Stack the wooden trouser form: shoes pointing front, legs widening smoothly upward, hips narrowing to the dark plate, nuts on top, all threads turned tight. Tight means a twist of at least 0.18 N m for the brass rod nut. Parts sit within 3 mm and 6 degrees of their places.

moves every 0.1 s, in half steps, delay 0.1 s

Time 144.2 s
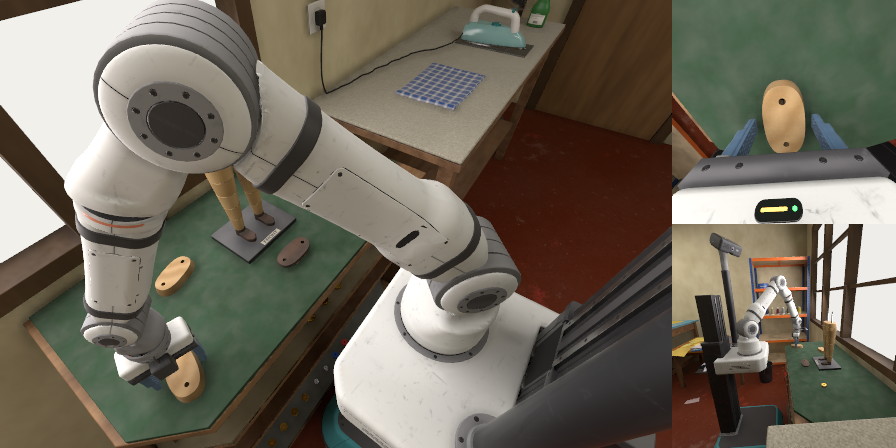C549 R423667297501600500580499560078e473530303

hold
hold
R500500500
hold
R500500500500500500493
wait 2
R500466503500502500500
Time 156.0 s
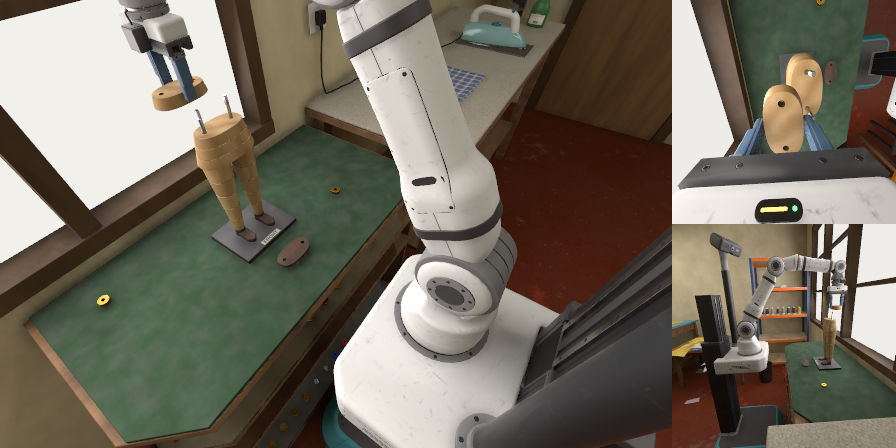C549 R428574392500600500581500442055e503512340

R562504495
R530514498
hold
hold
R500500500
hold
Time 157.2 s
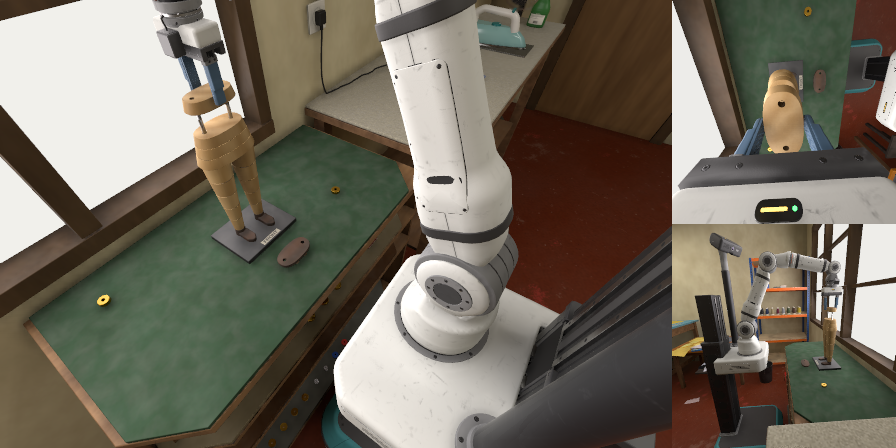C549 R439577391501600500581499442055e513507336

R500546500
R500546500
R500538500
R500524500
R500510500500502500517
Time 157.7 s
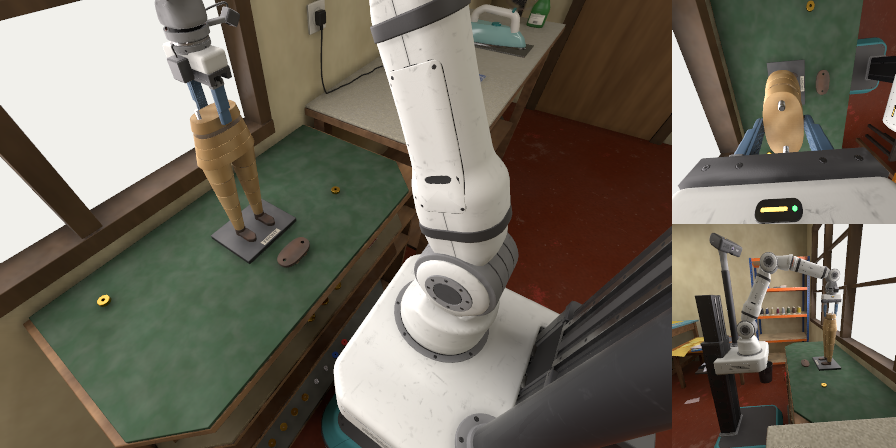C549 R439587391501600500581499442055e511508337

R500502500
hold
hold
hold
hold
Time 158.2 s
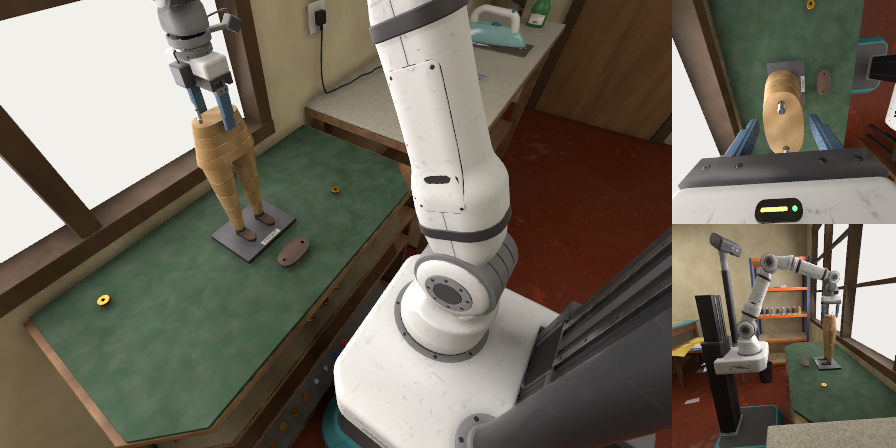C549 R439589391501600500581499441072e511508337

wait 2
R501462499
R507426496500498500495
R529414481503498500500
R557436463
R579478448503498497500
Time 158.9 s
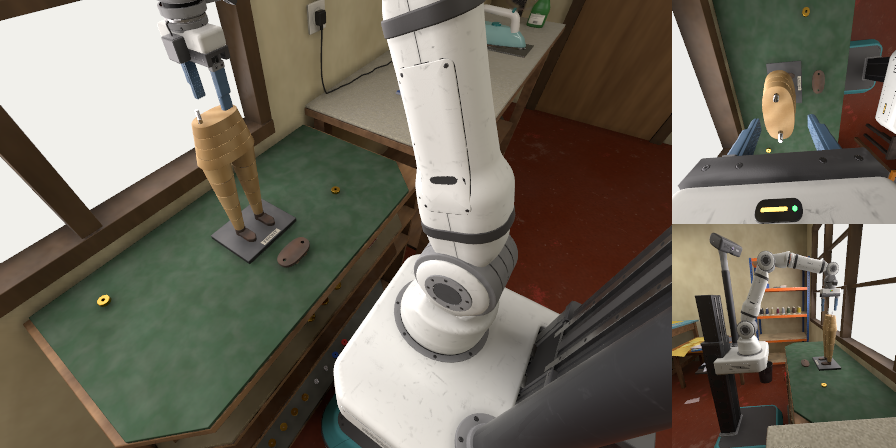C549 R443577389501600501581500442067e515506334

R587518442503498497500
R577560447
R565584454
R547604467
R533612476
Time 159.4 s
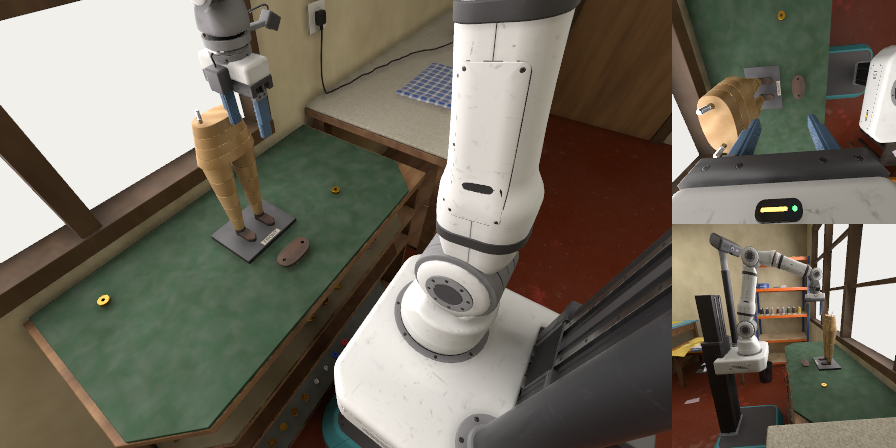C549 R461587376502600502582500443067e531500322

R522616482
R516618485
R512620487499500501500
R512620487
R514618488499502501500
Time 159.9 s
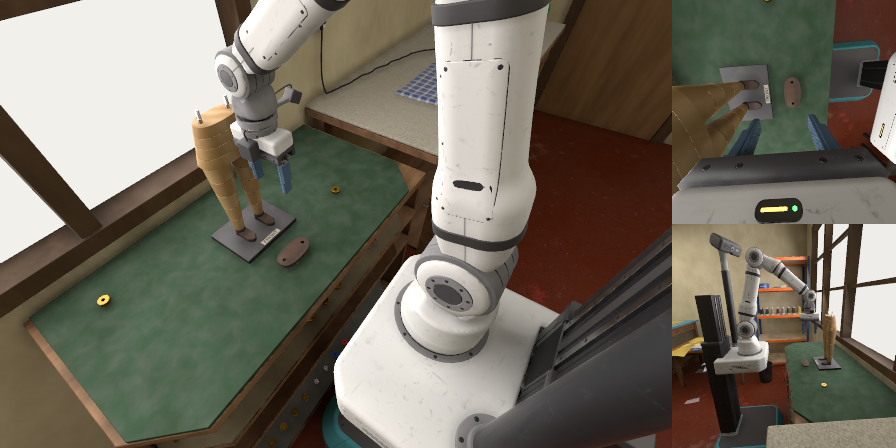C549 R466616372502600501582500443067e526502325

R514618488
R514618488499500501500
R512616487499500501500
R512602487
R510584490
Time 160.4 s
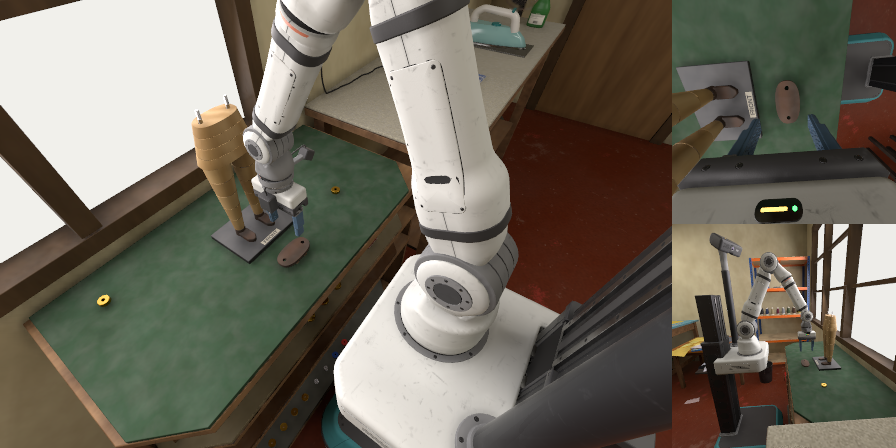C549 R470646368501600500582499442067e511508337

R505548494
hold
hold
R501498501
hold
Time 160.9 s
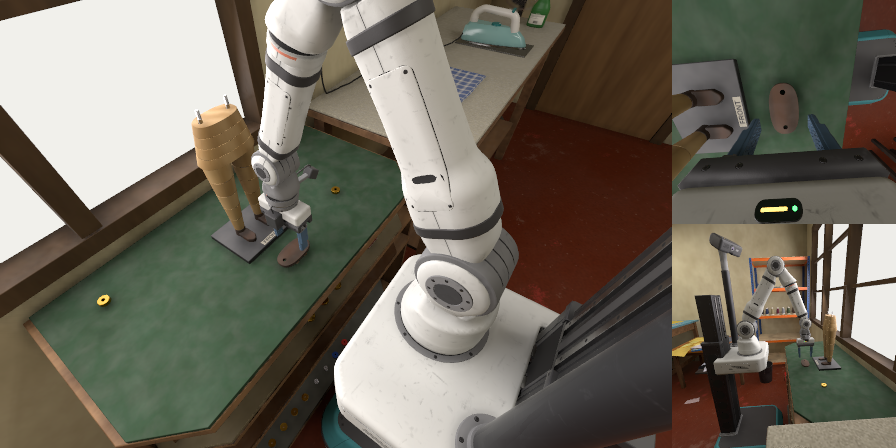C549 R471654367501600500582500442067e504513342

R500514500
R500538500
R500556500497500500500
R499558501
R500544500500500500477
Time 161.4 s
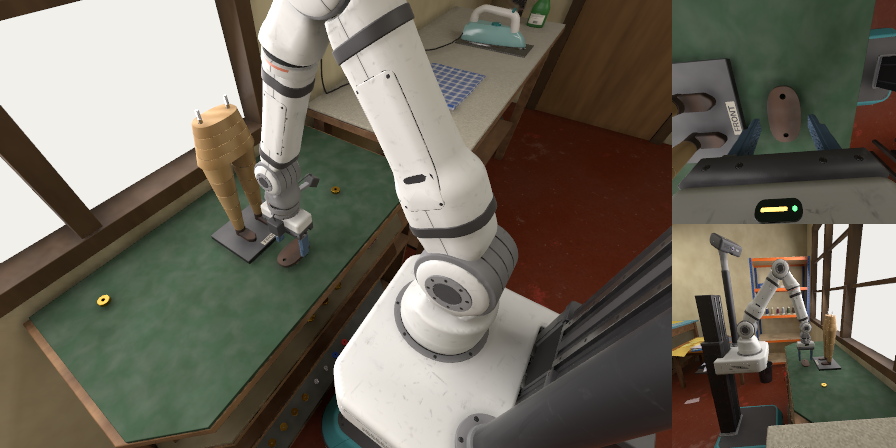C549 R471662368501600499581499442067e500516346

R501524499
R501510499
hold
R500500500
hold
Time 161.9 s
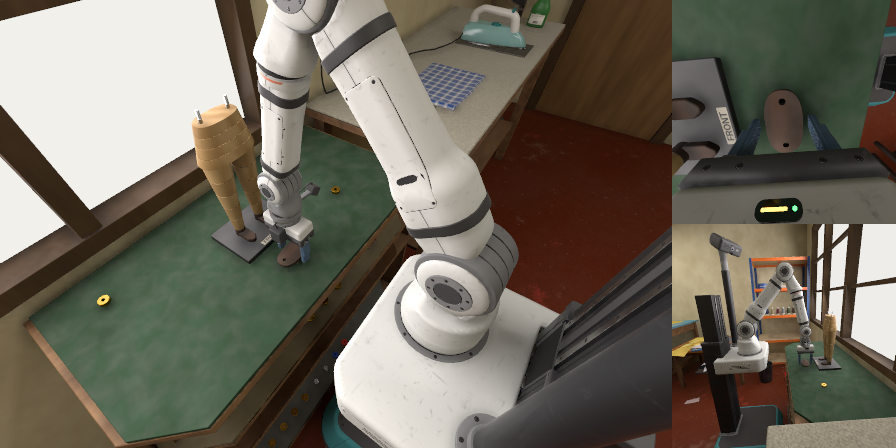C549 R471667367501600500582499442067e495520349

hold
hold
hold
R500464500
R499428501500500500492
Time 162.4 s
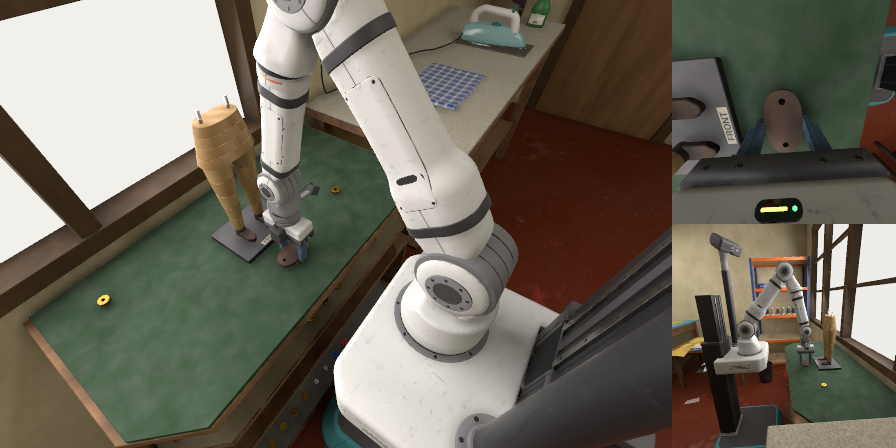C549 R471667367501600500582499442052e495520349

R494396503
R489388506
R483382509
R485380510500498500500
R485380510
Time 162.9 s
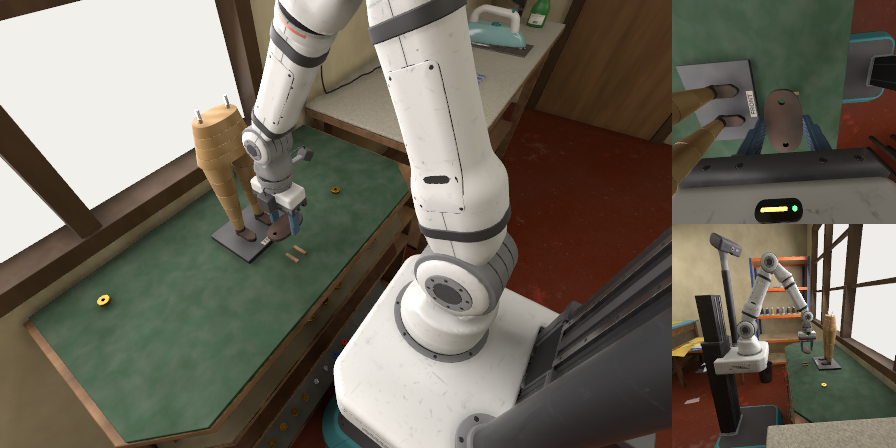C549 R468641369501600500582499442052e511508337

R482380510
R481380512499498499500
R481380512
R481380512
R478382515
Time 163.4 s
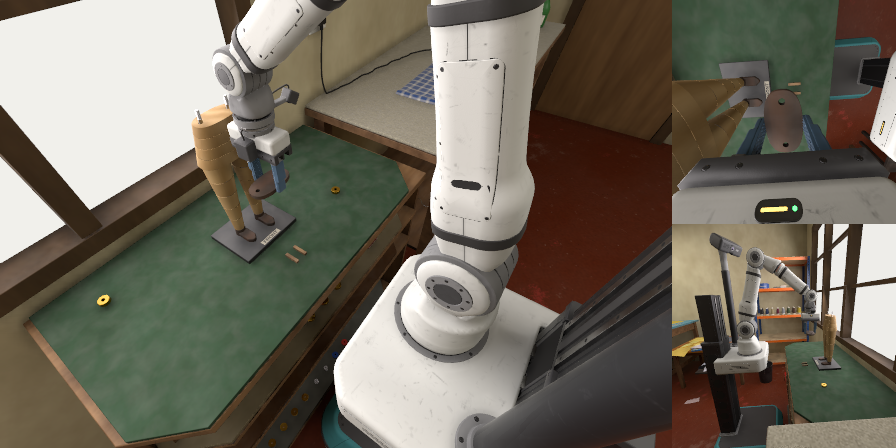C549 R464610372501600500583499444052e526502326

R472384521
R464390527
R452398537
R441408546
R428428559500502500500
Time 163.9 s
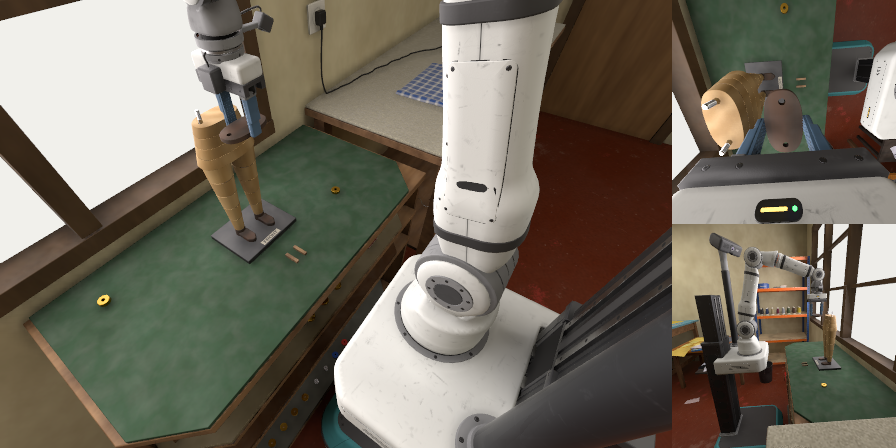C549 R455582378501600500582499443052e528501324

R421450563
R432482555500504500500
R452504540
R475510521
hold
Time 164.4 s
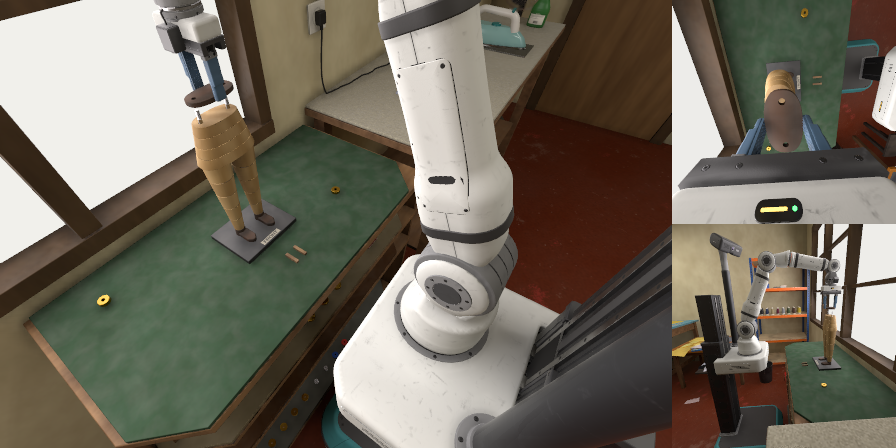C549 R440575391502600499581498442052e514507335

R499502501
hold
hold
R500510500
R500518497
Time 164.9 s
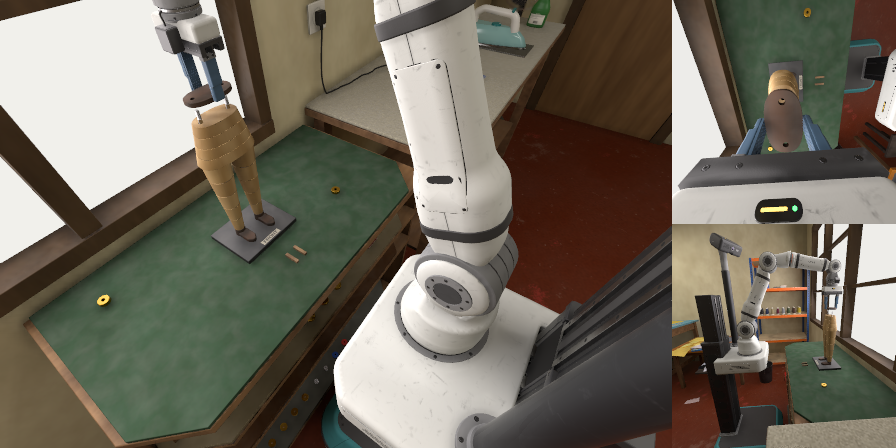C549 R439575391501600499581499442052e513507336

R500526497
R500528500
R500532500
R500532500
R500524500
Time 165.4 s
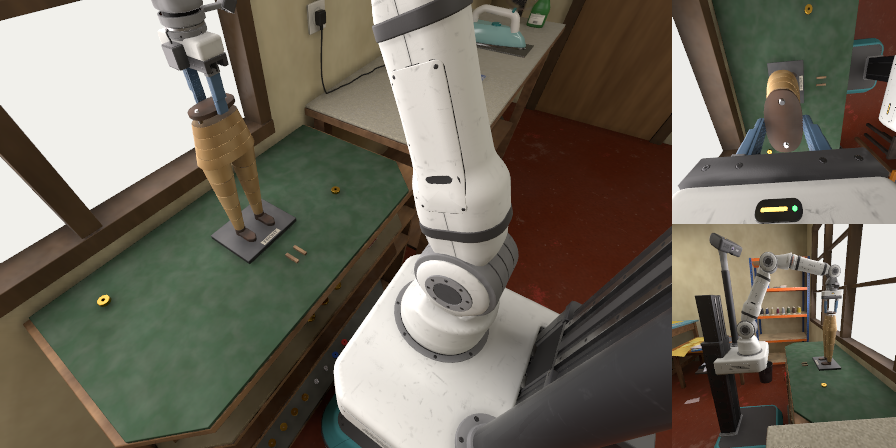C549 R439582391501600499581499442052e512508336

R500516500501498501515
hold
R500502500500500500500
hold
hold
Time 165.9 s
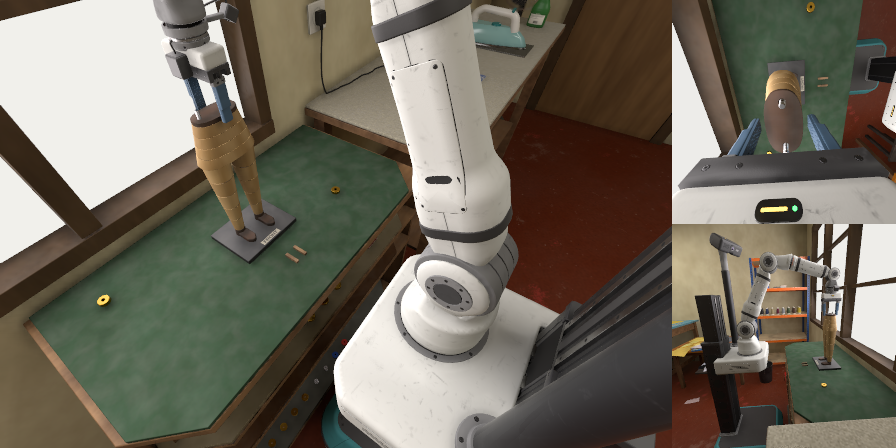C549 R439585391501600500582499442067e512508336

hold
R497466494
R490442485
R473466458500498500500
R455520436500496500475
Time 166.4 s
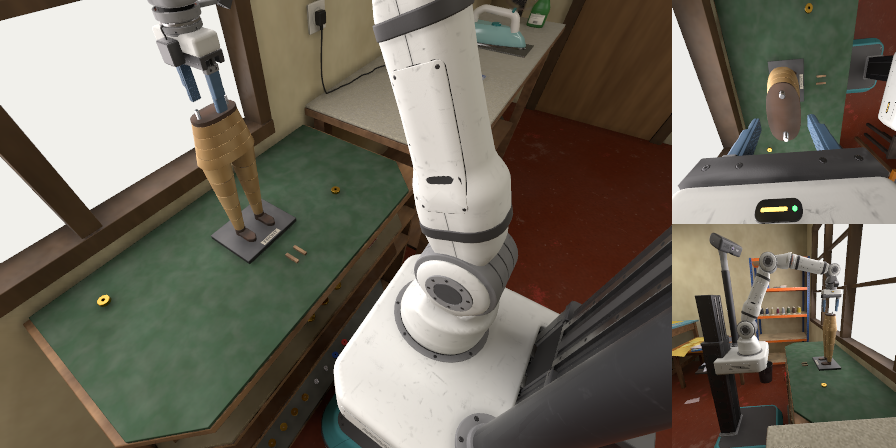C549 R438578389501600500581499442067e512507335

R445558424500494500500
R444568425500494500500
R444572428499494501500
R441574431499490501500
R438574437499486501500
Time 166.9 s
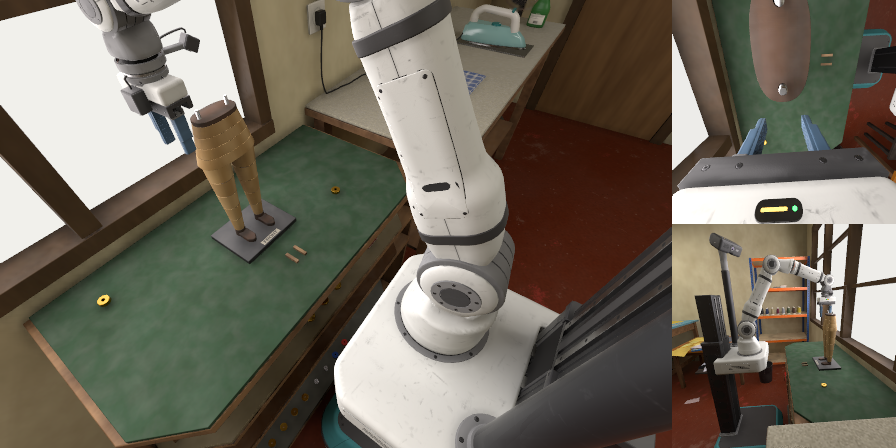C549 R424593371501600500584499446045e506509332

R436574440500484500500
R433576446500482500500
R430578449500478500500
R430578451499474501500
R428578454500472503500
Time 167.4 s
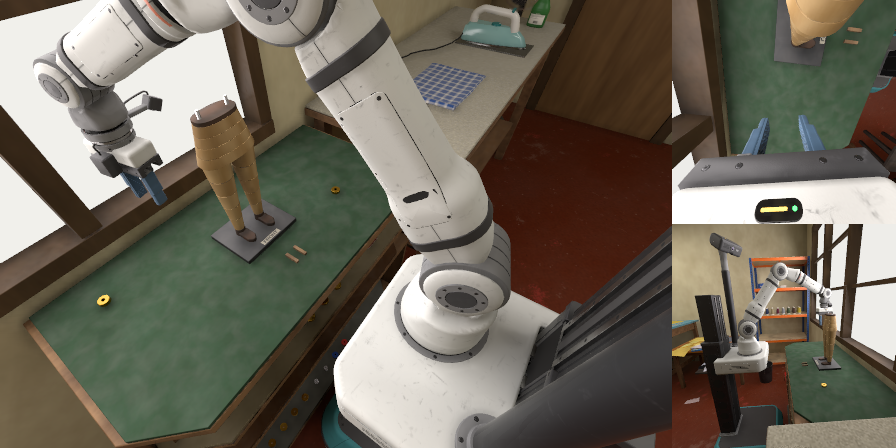C549 R408612357502600500592499461042e491517330

R426578459500470503500
R424576461500468500500
R424576461500468500500
R424578461500468500500
R425578463500468503500
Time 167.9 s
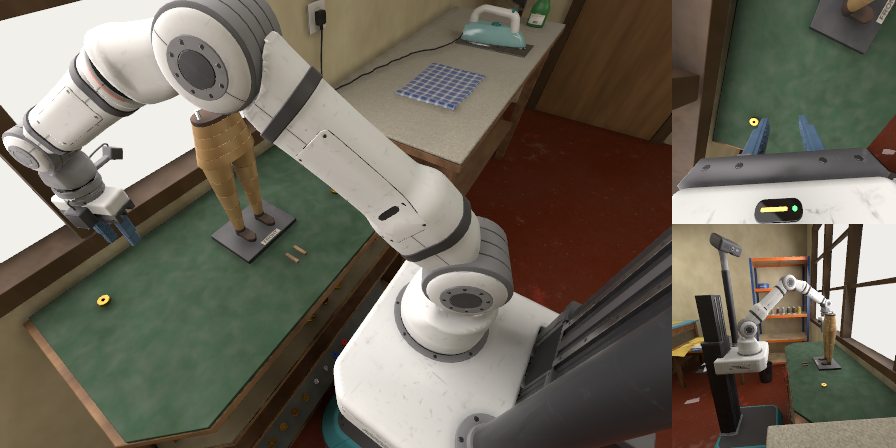C549 R389631347502600500599499487042e473531328

R425578463500468503500
R425578463499468501500
R427576461500470500500
R435568467500474500500
R448554473500478503500
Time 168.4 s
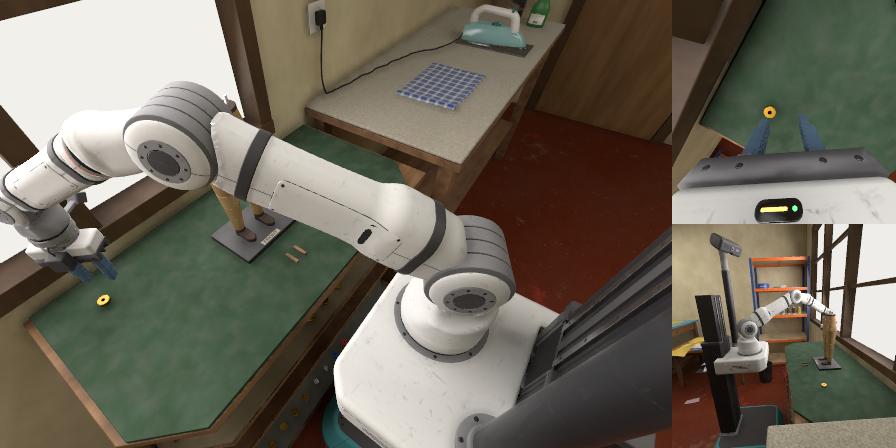C549 R371651338502600500599498514042e456554325

R470530485
hold
R500498500500500500500
hold
R500500500
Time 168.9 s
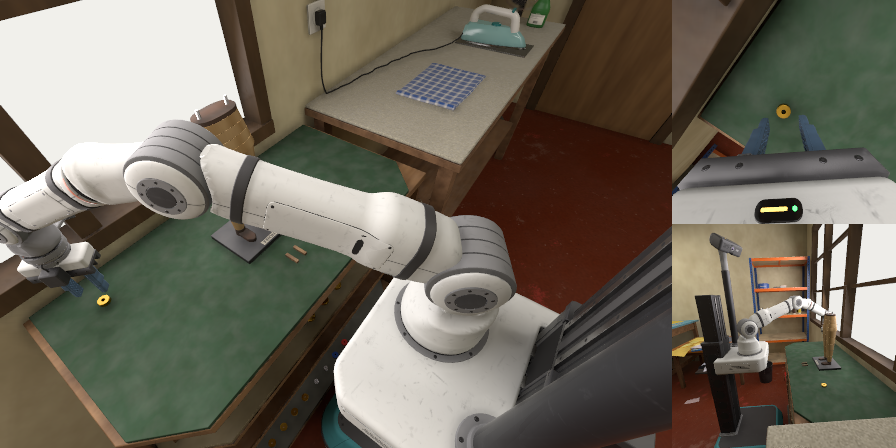C549 R365656335501600500598499521042e451565324

hold
R500512500
R500536500
R500556500
R500560500
R500544500500500500476
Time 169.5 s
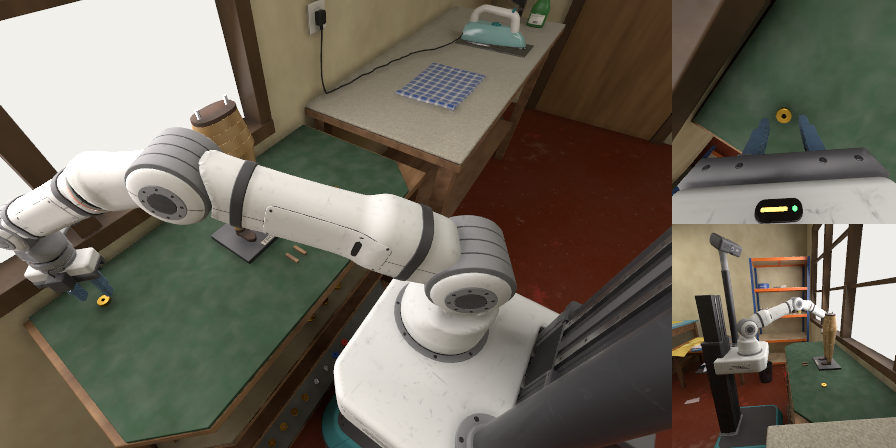C549 R365663335501600500598499521042e450568324

R500524500
R500508500
hold
hold
hold
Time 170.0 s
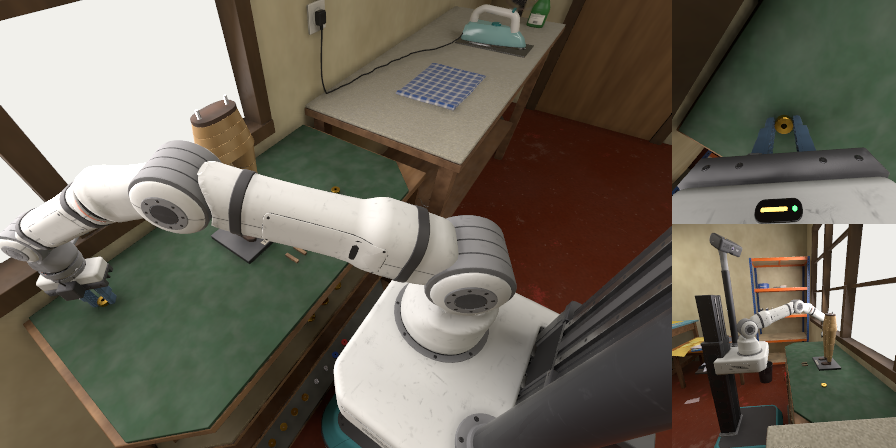C549 R365669335501600500598499521025e449572324

hold
R504466501
R509432505500498500500
R523404516500496503500
R542406528500494500500
R554406539500492500500
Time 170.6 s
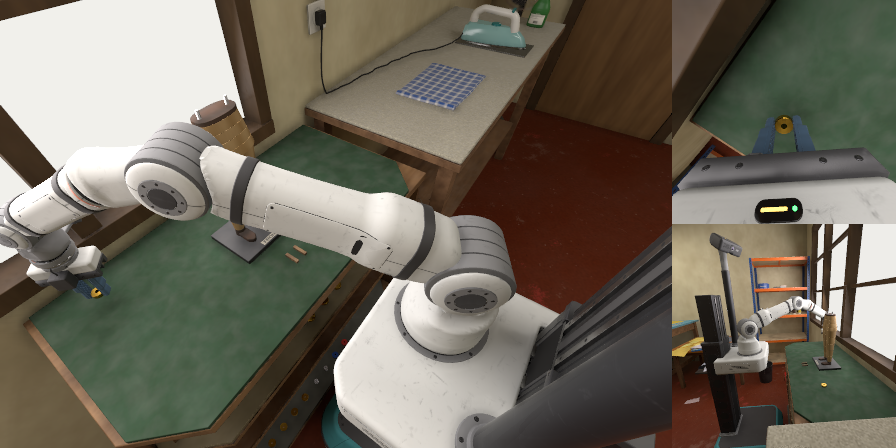C549 R367658336500600500597500523025e452563324

R561408543499490499500
R564408546500490500500
R564410546501492499500
R565410545501492499500
R565410545500490497500
